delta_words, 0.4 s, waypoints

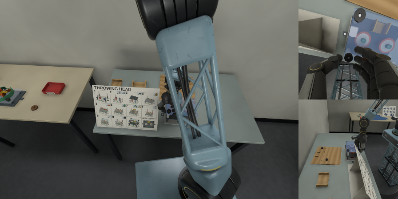R 126 742 498, 0 100 0, 99 0 11, 34, tips 0 -30 176, 30 26 178, 0 28 179, -30 27 178. Base. Camera 1714, 0 79 62, 100 0 0

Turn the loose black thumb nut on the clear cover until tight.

R right 1 up 1 near 1 ccw 49 close 1t500500500i500499500m500500500r500500500
